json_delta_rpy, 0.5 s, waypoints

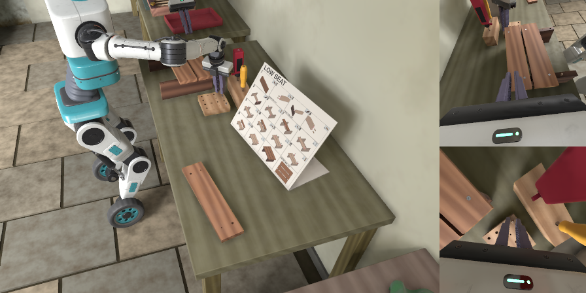R 533 -276 51, 14 10 -99, 58 -81 0, 16. L 542 101 169, -6 -70 -71, -100 8 0, 9. Base. Camera -66 -1475 998, 32 64 -70, 90 -44 0

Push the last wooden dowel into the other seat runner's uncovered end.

{"right": {"position": {"x": 0.1, "y": -0.1, "z": 0.3}, "rotation": {"roll": 0.0, "pitch": -0.1, "yaw": 0.0}, "grip": 0.00}, "left": {"position": {"x": 0.0, "y": 0.1, "z": 0.0}, "rotation": {"roll": 0.1, "pitch": 0.1, "yaw": 0.2}, "grip": 0.08}}
